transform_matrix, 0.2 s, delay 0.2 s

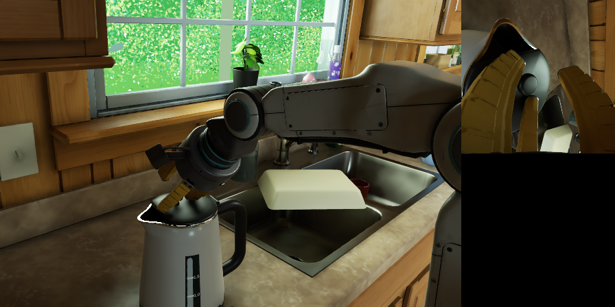R 512 7 226, 70 1 -72, 72 2 70, 45. Camera 20 373 520, 66 -67 -34, -70 -71 5
matrix: -0.018 0.715 0.699 0.512 1.000 0.016 0.010 0.007 -0.004 0.699 -0.715 0.226; gripper: 0.045

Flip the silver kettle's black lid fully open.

matrix: -0.014 0.718 0.696 0.511 1.000 0.013 0.007 0.009 -0.004 0.696 -0.718 0.222; gripper: 0.027
